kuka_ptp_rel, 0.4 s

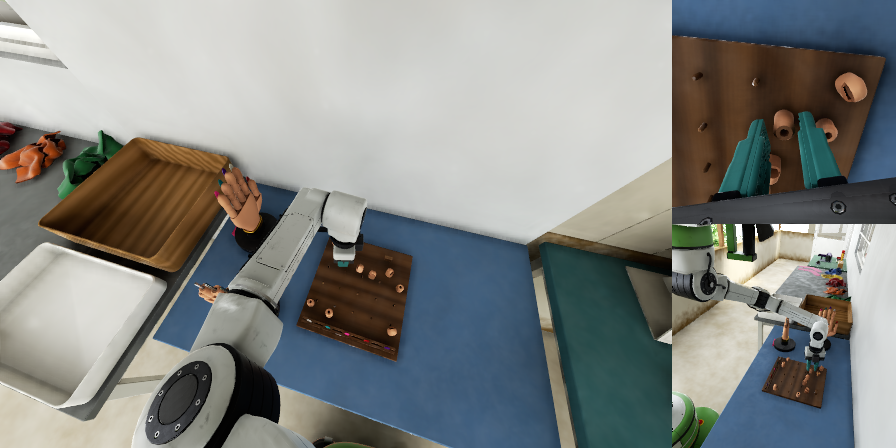R joints -76 64 100 80 -65 -76 72, 754 229 849, 1 0 -100, 99 14 1, 28. Torso joints 533. Base. Head 10 59. Camera 509 207 1438, 51 9 -86, 17 -99 0

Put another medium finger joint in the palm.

PTP_REL {A1 0.30, A2 -0.73, A3 0.19, A4 -1.17, A5 0.45, A6 0.71, A7 0.57}
GRIP(9.6)
